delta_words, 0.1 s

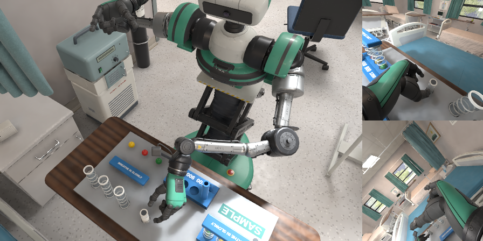R -190 410 673, 25 8 -97, -97 -6 -25, 72, tips 15 -12 123, 15 105 124, 6 44 75, -10 40 67, -22 39 60. L -86 804 297, -62 74 -26, -37 2 93, 23, tips 15 -20 124, 15 -73 125, 6 -44 75, -10 -40 66, -21 -39 60. Base. Camera 1742, 0 78 63, 100 0 0

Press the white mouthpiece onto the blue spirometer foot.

R right 0 close 1t500500500i500500500m500500500r500500500l500500500 L left 8 down 8 away 2t500500500i500500500m500500500r499500500l500500500
